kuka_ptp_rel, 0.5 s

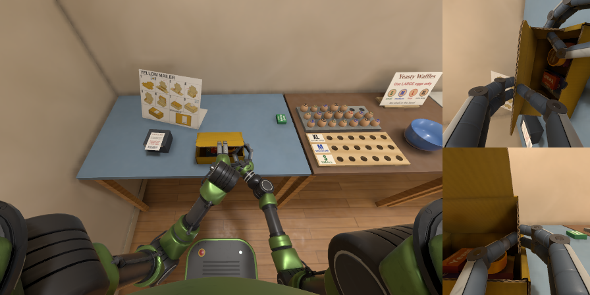R joints -7 -13 97 107 -39 -27, 580 -105 923, 98 6 18, 5 -100 7, 0, tips 0 -3 141, 12 12 144, -12 11 145. L joints -45 -1 128 -25 -100 36, 511 -7 1015, 97 2 -25, -25 0 -97, 0, tips 0 8 145, 12 -7 146, -12 -7 147. Torso joints 598. Base. Camera 103 -2 1593, 57 0 -82, 0 -100 0

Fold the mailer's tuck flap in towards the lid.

R: PTP_REL {A1 0.05, A2 0.03, A3 -0.06, A4 0.01, A5 -0.06, A6 0.01}
L: PTP_REL {A1 -2.71, A2 -6.61, A3 -7.21, A4 -9.41, A5 18.44, A6 9.84}
L: GRIP(0.2)
L: SET_thumb({thumb_x 0.0, thumb_y 1.1, thumb_z 1.6})
L: SET_index({index_x 0.0, index_y 1.0, index_z -0.3})
L: SET_middle({middle_x 0.0, middle_y 1.7, middle_z -0.4})
